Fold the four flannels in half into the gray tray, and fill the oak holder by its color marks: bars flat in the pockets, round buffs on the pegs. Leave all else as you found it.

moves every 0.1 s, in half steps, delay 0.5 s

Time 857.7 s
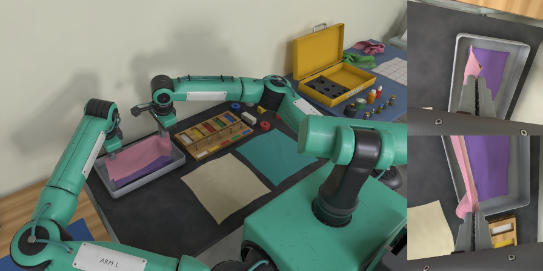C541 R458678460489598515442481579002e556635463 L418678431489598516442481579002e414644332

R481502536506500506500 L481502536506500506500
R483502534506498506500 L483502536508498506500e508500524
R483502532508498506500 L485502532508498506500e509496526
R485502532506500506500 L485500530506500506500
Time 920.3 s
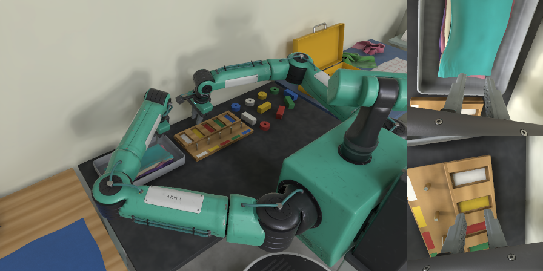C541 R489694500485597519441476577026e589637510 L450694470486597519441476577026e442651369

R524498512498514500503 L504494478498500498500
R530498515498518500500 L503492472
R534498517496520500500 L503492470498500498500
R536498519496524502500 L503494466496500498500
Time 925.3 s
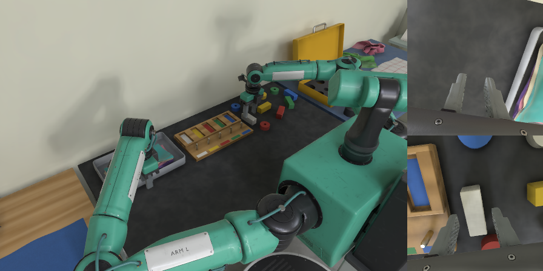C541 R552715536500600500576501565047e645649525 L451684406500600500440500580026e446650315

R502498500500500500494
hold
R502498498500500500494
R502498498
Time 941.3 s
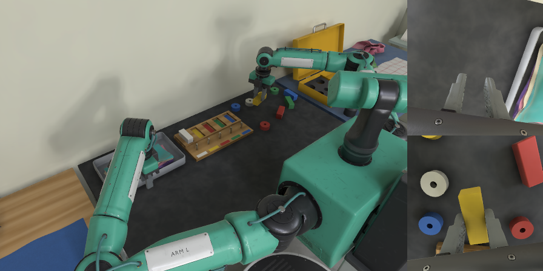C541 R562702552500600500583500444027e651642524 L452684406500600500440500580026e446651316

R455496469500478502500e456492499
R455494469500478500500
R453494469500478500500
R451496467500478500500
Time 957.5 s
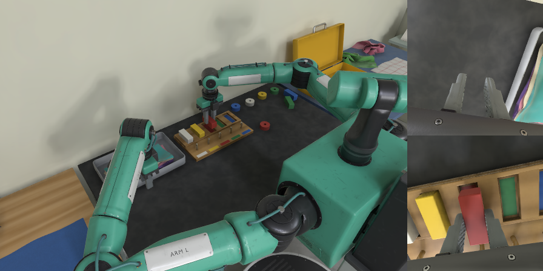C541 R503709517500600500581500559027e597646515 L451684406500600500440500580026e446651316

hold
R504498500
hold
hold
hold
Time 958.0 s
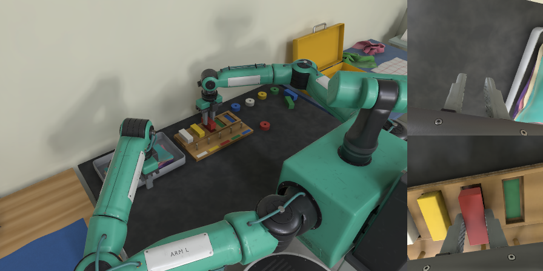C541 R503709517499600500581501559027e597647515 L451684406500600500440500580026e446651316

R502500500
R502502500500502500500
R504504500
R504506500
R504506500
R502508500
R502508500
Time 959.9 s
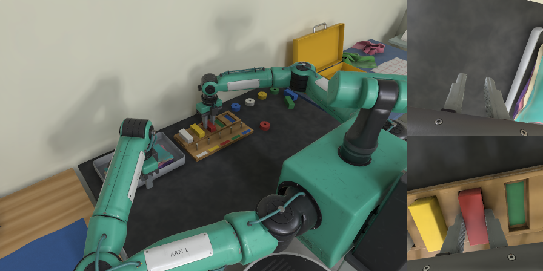C541 R503715517500600500581500558027e597649515 L451684406500600500440500580026e446651316

hold
R504480500
R506462500
R508456500500502500500
R512462504500504500500
R528468513500504500500
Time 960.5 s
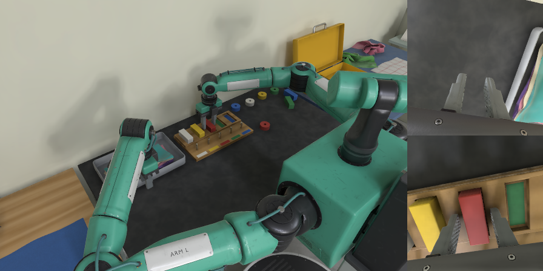C541 R503715517500600500581500558043e597649515 L451684406500600500440500580026e446651316

R546474523500506500500e540484515
R559482529500508500500e552486519
R563486529500508500500e552494519
R565492531500508500500e552494517
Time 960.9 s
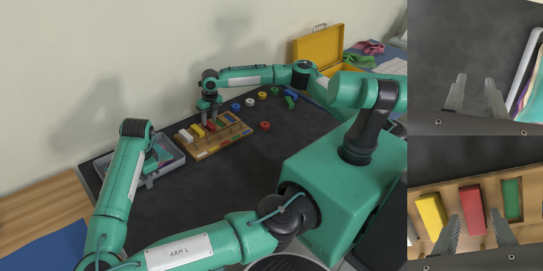C541 R504708517500600500582500557043e598646516 L451684406500600500440500580026e446651316

R565494533500508500500
R569492533500508500500
R573492535498508500503
R575494537498510500500
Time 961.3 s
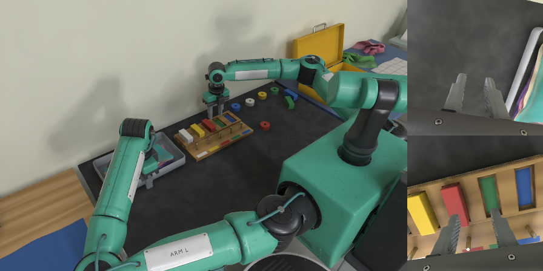C541 R514703522500600500585500553043e609643520 L451684406500600500440500580026e446651316

R577496539500510498500
R579496538500510498500e566494505
R579496538500510500500
R581498538500512500500
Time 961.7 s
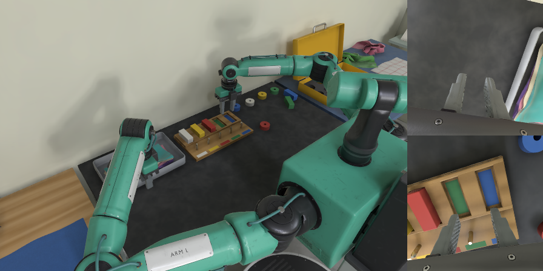C541 R528702529499600500588500548043e624642523 L451684406500600500440500580026e446651316

R581498538500512500500
R579498540500510500500
R577498539500510500500e558502495
R579500538500512498500e556502493
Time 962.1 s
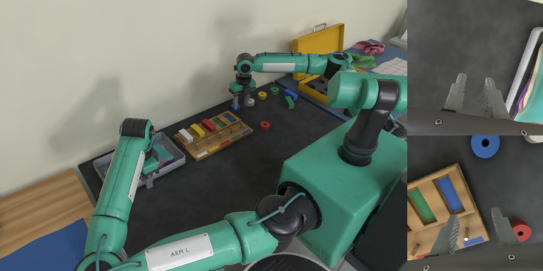C541 R544701538500600500591500541046e639642525 L451684406500600500440500580026e446651316

R577500539500510498500e554504491
R577502537500510500500e554504489
R575502537500510500500
R569504533500510500500
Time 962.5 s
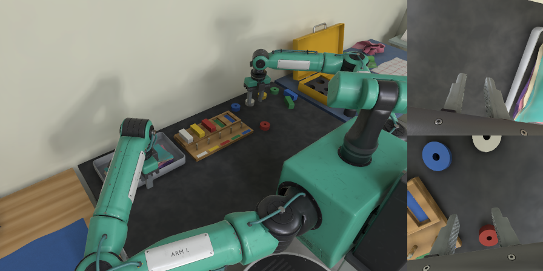C541 R562701547500600500594501534046e655643524 L452684406500600500440500580026e446651316

R565504533500510500500
R561504531500508500500
R559504527500508498500
R552504525500508498500
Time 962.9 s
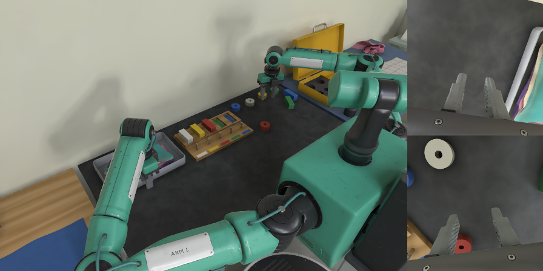C541 R580701556500600499597500525046e667644521 L452684406500600500440500580026e446651316

R548506523500508500500
R542512519502508500500
R540520519502506500500e516504494
R534524515500506500500e510500496
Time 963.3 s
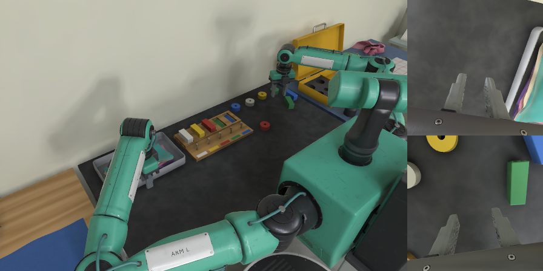C541 R592703562500600499598500519046e676646518 L452684406500600500440500580026e446651316

R528522513e510506496
R518512508500502500500
hold
hold
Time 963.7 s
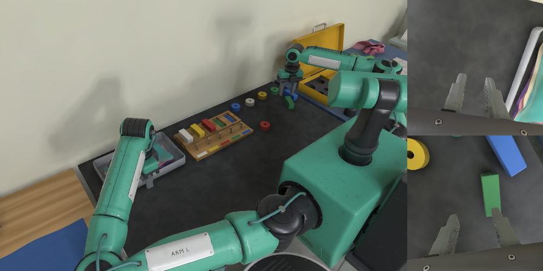C541 R602705567500600500599500513046e682648516 L452684406500600500440500580026e446651316

hold
hold
hold
R500496496
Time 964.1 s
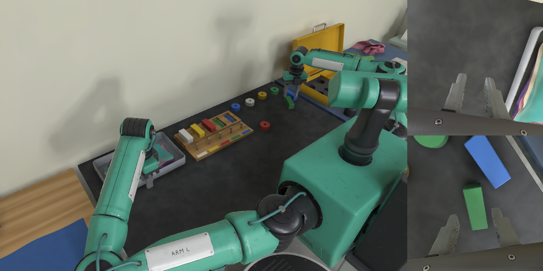C541 R608709570500600499599500511046e683649515 L452684406500600500440500580026e446651316

hold
R500498498
hold
hold
R500502498
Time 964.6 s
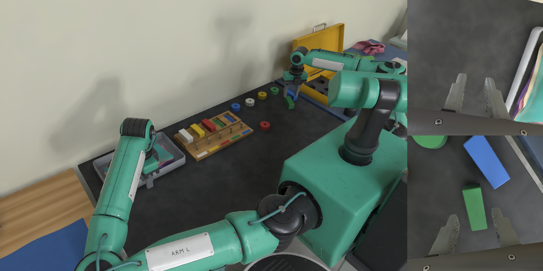C541 R607709570500600499599500511046e683649515 L452684406500600500440500580026e446651316

R502508496
R502516496
R502520496
R502524496
R502526496
R502526496502500500500
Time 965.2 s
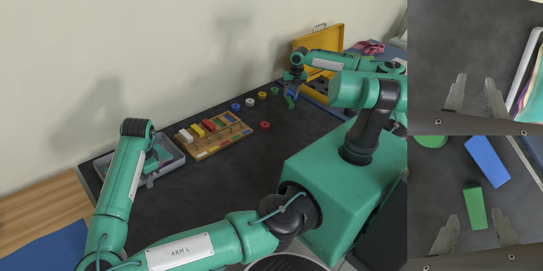C541 R607710570500600499599500511046e683649515 L452684406500600500440500580026e446651316

R500520498
R502510498
hold
hold
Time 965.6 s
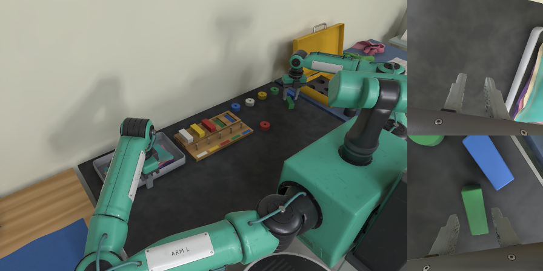C541 R608715569500600499599500511046e684651516 L452684406500600500440500580026e446651316

R500498498500500500494
hold
hold
R502498500500500500494
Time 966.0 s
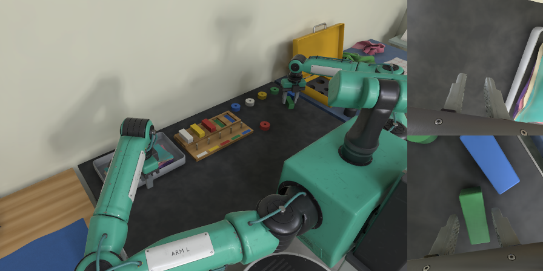C541 R608719569500600500599500511046e684652515 L452684406500600500440500580026e446651316

hold
R500498498500500500494
hold
R500498498500500502494
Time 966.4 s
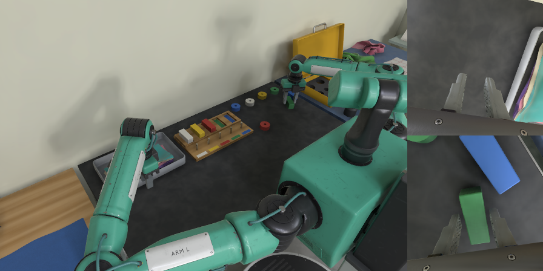C541 R608719569500600500599500511040e684652516 L452684406500600500440500580026e446651316

hold
R502498498500500500494
hold
hold
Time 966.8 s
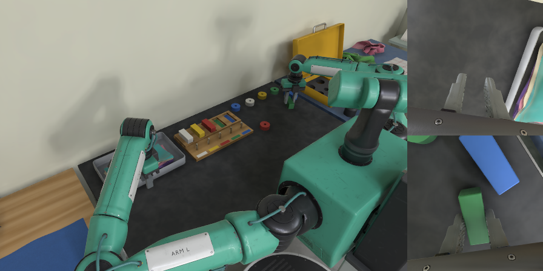C541 R608719569501600500599499511028e683652516 L452684406500600500440500580026e446651316

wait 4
R500480498
R500462498
R496450496500498500500
R490448492500494500500e492480502
R474448487500494500500
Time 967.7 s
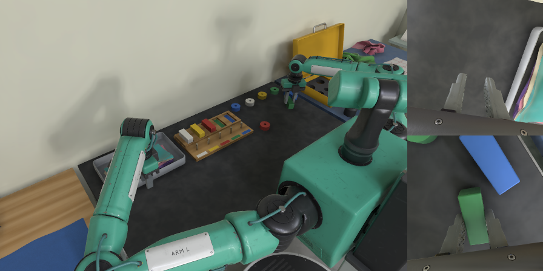C541 R608719569500600500599500511027e684652515 L452684406500600500440500580026e446651316

R462450479500494500500
R454460475500492500500
R447474473500490500500
R441486469500490500500
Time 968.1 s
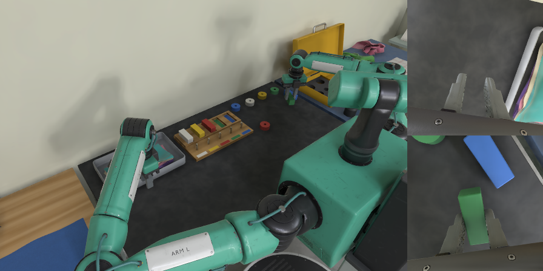C541 R606710569500600500599500513027e684649515 L452684406500600500440500580026e446651316

R437490467500490500500
R431492465500490500500e446488517
R423492461500488500500e444486515
R419492460500488500500e438490515
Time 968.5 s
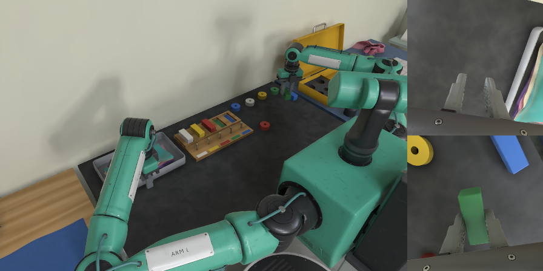C541 R596701564500600500598500518027e678646518 L452684406500600500440500580026e446651316

R417494458500488500500e430494515
R417496458500488502500e428494513
R419498458500488502500e432494509
R421498460500488500500
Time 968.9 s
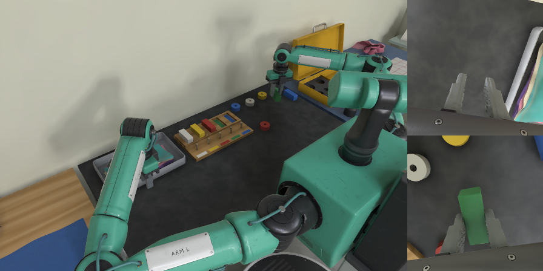C541 R581700557500600500596500526027e667644521 L452684406500600500440500580026e446651316

R421498462500486500500
R421500460500486502500
R423500461502488502500
R427500463502488500500e428494495
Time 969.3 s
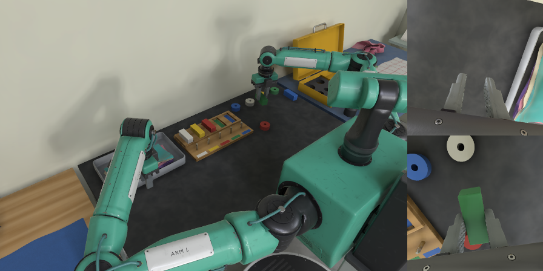C541 R562700548500600500594500535027e653642524 L451684406500600500440500580026e446651316

R429502463500488500500
R435502467500490502500
R439504469500490502500
R447506473500490500500
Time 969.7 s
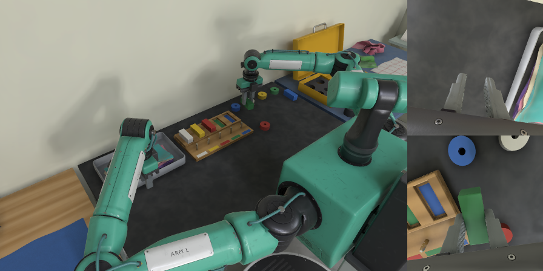C541 R544700539500600500590500544027e637642525 L451684406500600500440500580026e446651316

R454510475500490500500
R460516479500492502500
R464524481500492502500e460512491
R470528485500494500500e464514491
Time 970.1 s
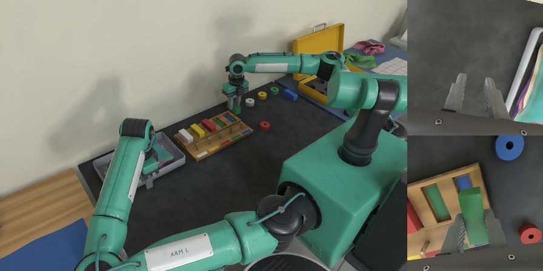C541 R529701532500600500586500552027e623642523 L451684406500600500440500580026e446651316

R476528486500496500500e468512491
R488516492e484512494
Re494508498
R504496500
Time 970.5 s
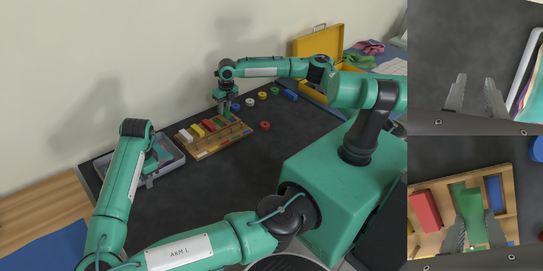C541 R519705527500600500582500557027e613645521 L451684406500600500440500580026e446651316

hold
hold
hold
hold
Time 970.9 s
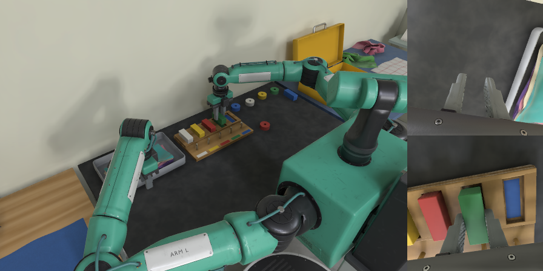C541 R515709526500600500581500559027e609646520 L451684406500600500440500580026e446651316

R504496502
hold
R504498500
hold
hold
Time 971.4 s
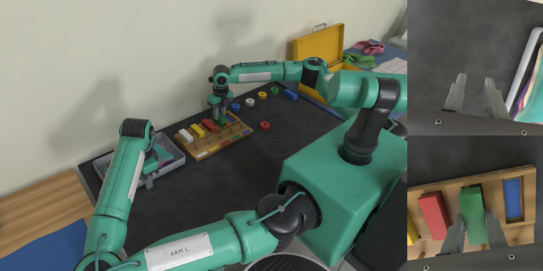C541 R515709526500600500581500559027e609647520 L451684406500600500440500580026e446650315

R502500498500498500500
R502502498
R504506498
R504506498
R504508500
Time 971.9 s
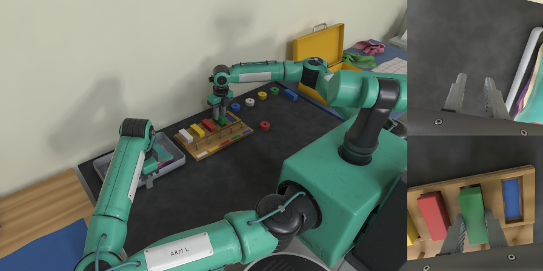C541 R516709526500600500581500559027e609647520 L451684406500600500440500580026e446650315

R502508500
R502510500
R502510498
R502510498
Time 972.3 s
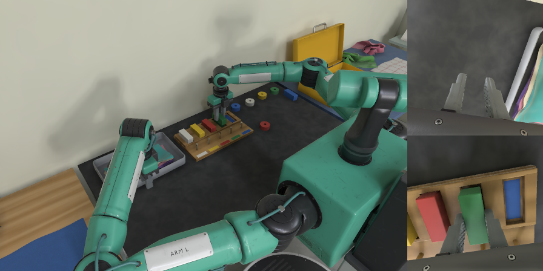C541 R516711526500600500580500559027e609647520 L451684406500600500440500580026e446650315

R502508500
R504504500
hold
hold
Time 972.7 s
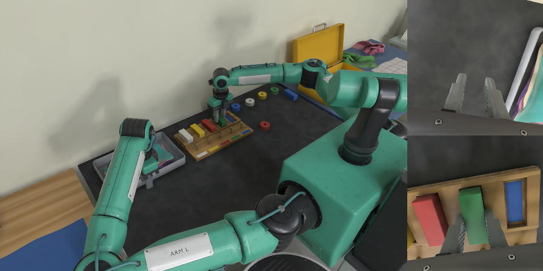C541 R516714526500600500580500559027e609649520 L451684406500600500440500580026e446650315

hold
R502500500500500500517
hold
hold
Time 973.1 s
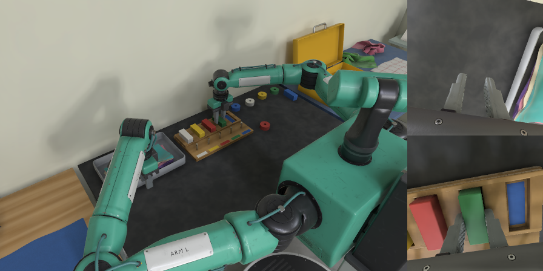C541 R516715526500600500580500560027e609650520 L451684406500600500440500580026e446650315

hold
hold
hold
R504480500
R504462500e500480498
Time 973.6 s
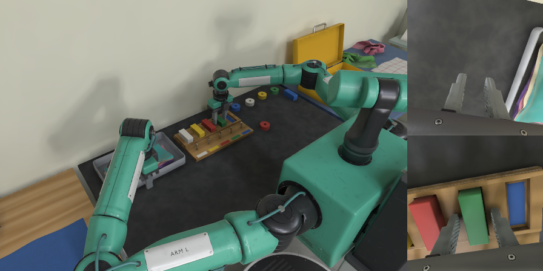C541 R516715526500600500580500560044e609650520 L451684406500600500440500580026e446650315

R506456500e500478498
R510462504e506484500
R526466515e520482504
R544472525
R555480531500502500500
R557486535
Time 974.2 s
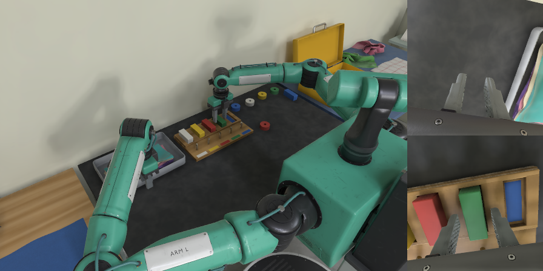C541 R516710526500600500580500559044e610646520 L451684406500600500440500580026e446651316

R559490537500502500500
R561492537
R565494539500502500500
R567494541e554494505
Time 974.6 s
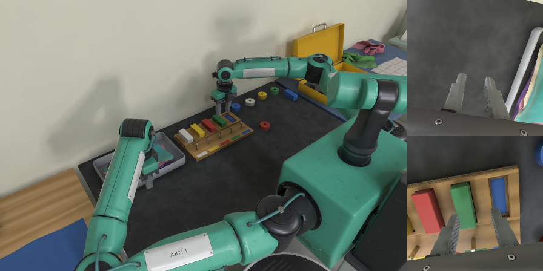C541 R522704530500600500580500559044e617643522 L451684406500600500440500580026e446651316

R569494543500502500500
R571494545
R575496545500502500500
R575496545
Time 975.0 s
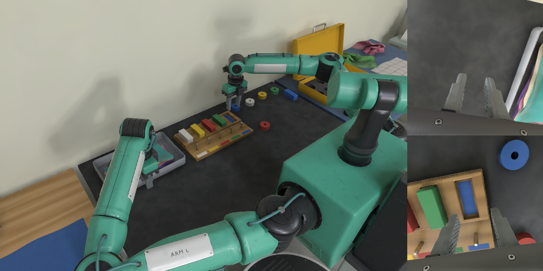C541 R535702538500600500581500558044e630644524 L451684406500600500440500580026e446651316

R575498545500502500500e554500497
R575498547
R575498547500502500500
R573500547500502500503
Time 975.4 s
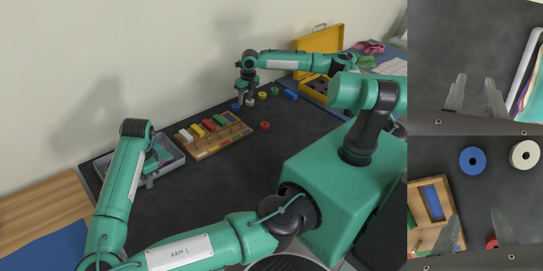C541 R552701549500600500582500557044e643643525 L451684406500600500440500580026e446651316

R573500547500502500500
R573500545e538504493
R571502543502502498500e532500493
R569502541502504500500e534500491
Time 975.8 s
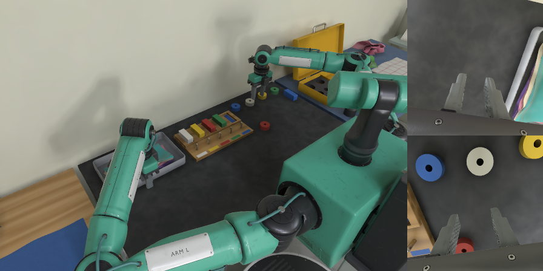C541 R566701558500600500583500556044e656644524 L452684406500600500440500580026e446651316

R565502539
R563502539500502500500
R557504535
R555504533
